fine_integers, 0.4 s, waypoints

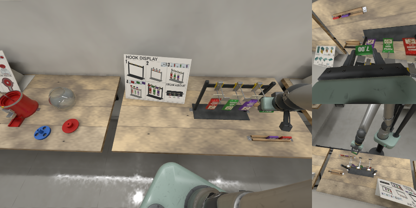R 518 -94 276, 50 -12 -86, -28 91 -29, 51. Base. Camera -5 185 773, 49 28 -83, 49 -87 0
51791,-9376,27580,-4827,25902,-2981,5134,0,0,0

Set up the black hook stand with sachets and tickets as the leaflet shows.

51636,-4427,31330,-5347,25877,404,3978,7,-8,1
